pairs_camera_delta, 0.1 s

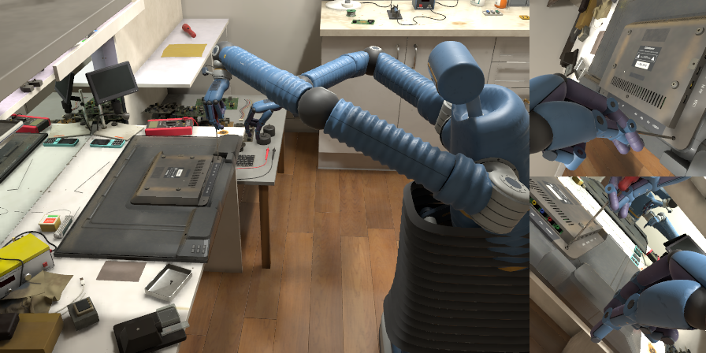R -35 -149 1913, -32 82 48, -95 -26 -20, 2, tips 16 28 144, 15 58 142, 6 34 81, -9 31 70. L -152 -175 1804, 18 87 45, 46 -48 75, 0, tips 16 -51 142, 24 -36 140, 5 -46 142, -9 -36 58. Camera 952, -3 -85 -52

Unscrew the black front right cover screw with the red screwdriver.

R: position x=+0 y=+1 z=+1 rotation rx=+0.0 ry=+0.0 rz=-0.1 grip=+2 thumb thumb_x=-1 thumb_y=-2 thumb_z=+0 index index_x=+0 index_y=-1 index_z=+0 middle middle_x=+0 middle_y=+1 middle_z=-1 ring ring_x=+0 ring_y=+0 ring_z=-1 | L: position x=+1 y=-2 z=-1 rotation rx=+0.0 ry=+0.2 rz=-0.4 thumb thumb_x=+2 thumb_y=-24 thumb_z=-9 index index_x=-6 index_y=+9 index_z=-5 middle middle_x=+0 middle_y=+20 middle_z=-10 ring ring_x=+0 ring_y=+0 ring_z=+1
